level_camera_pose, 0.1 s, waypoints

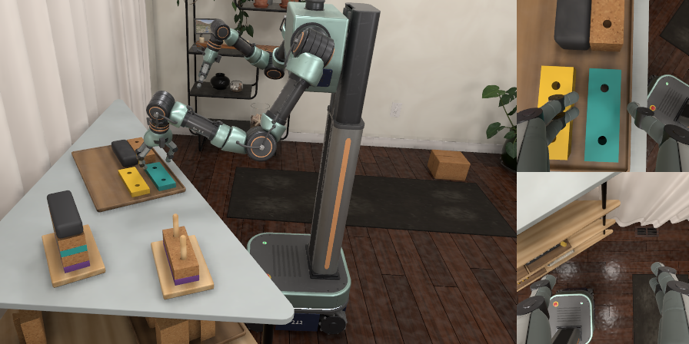R -222 575 1857, -35 94 0, -1 0 100, 126, tips 0 -75 146, 12 74 147, -12 74 147. L -305 679 1272, -18 94 29, 87 1 50, 66, tips 0 42 145, 12 -41 147, -12 -41 146. Base. Camera 1546, 3 48 87, 100 -5 0
R444644714465594500499500600126t500500500i500500500m500500500 L424670568482594529587501550066t500500500i500500500m500500500 B500500500

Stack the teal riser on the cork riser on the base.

R444644715466594499499501600126 L423670568482594529587501550067t500501500 B501500501
